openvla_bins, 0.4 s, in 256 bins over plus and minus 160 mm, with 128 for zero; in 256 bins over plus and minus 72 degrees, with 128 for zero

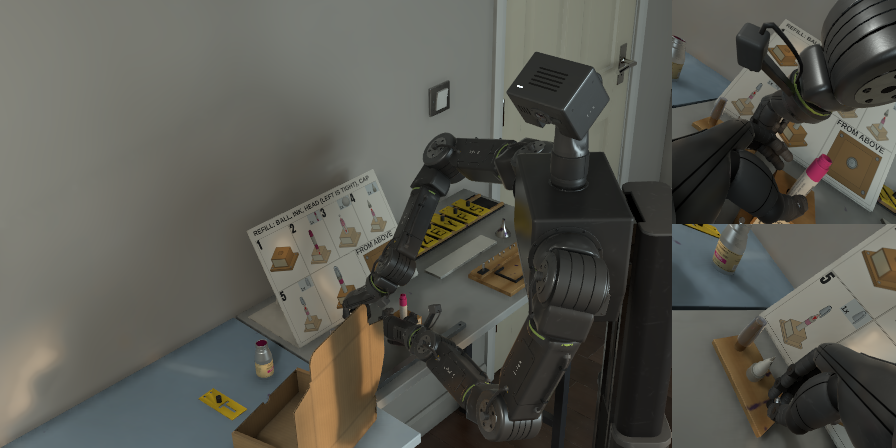R 51 243 2061, 6 87 49, -93 -13 34, 2, tips 13 31 104, 20 46 106, 6 45 105, -8 34 53, -18 33 48. L 151 210 2021, 21 -22 95, 98 4 -20, 36, tips 12 -15 105, 20 -64 105, 5 -63 105, -8 -34 55, -18 -33 50. Base. Camera 1245, -6 -87 -49

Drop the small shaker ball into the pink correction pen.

128 125 126 128 128 128 0 128 128 128 128 128 128 128 128 128 128 128 128 128 128 128 128 128 128 128 128 128 113 128 128 128 128 128 128 128 128 128 128 128 128 128 128 128 128 128 128
